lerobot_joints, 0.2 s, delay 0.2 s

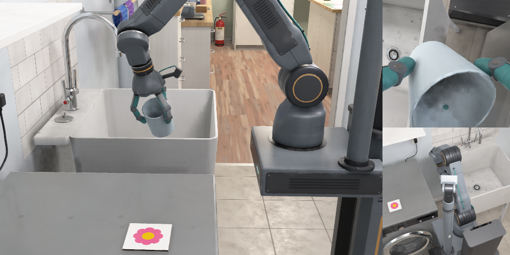R joints -3 28 109 -34 68 -76, 465 -38 121, -22 -24 -95, 30 90 -30, 72, tips 0 -47 146, 37 21 147, -38 21 146. Torso joints 520. Camera 329 1230 577, 3 -93 -36, -100 -3 0
{"j1.pos": -2.8, "j2.pos": 28.4, "j3.pos": 108.7, "j4.pos": -34.4, "j5.pos": 67.6, "j6.pos": -75.7, "grip.pos": 51, "thumb_x.pos": 0.0, "thumb_y.pos": -46.7, "thumb_z.pos": 146.4, "index_x.pos": 37.1, "index_y.pos": 21.0, "index_z.pos": 146.5, "middle_x.pos": -37.7, "middle_y.pos": 21.4, "middle_z.pos": 146.4, "t1.pos": 520.2}

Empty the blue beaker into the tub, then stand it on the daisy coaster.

{"j1.pos": -8.2, "j2.pos": 25.0, "j3.pos": 112.1, "j4.pos": -12.4, "j5.pos": 59.6, "j6.pos": -82.7, "grip.pos": 40, "thumb_x.pos": 0.0, "thumb_y.pos": -31.4, "thumb_z.pos": 143.8, "index_x.pos": 18.5, "index_y.pos": 9.2, "index_z.pos": 142.1, "middle_x.pos": -18.4, "middle_y.pos": 9.0, "middle_z.pos": 141.4, "t1.pos": 520.2}
